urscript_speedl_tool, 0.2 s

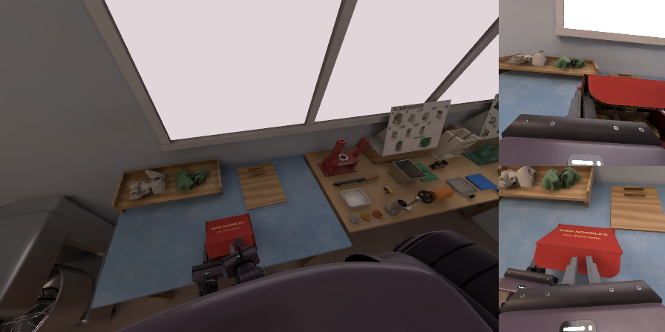R -53 691 171, -28 73 62, 91 0 42, 16. L -176 755 191, -21 10 97, 98 0 21, 3. Base. Head -16 50. Camera 863, 0 77 64, 100 0 0

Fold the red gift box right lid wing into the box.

speedl(in_tool([-0.020, 0.001, 0.019, 0.00, 0.00, 0.00]), a=5) # right
rq_move(218) # right
speedl(in_tool([0.000, 0.001, 0.001, 0.00, 0.00, 0.00]), a=5) # left
rq_move(224) # left
set_base([0.000, 0.000, 0.00])
set_head([0.00, 0.00])
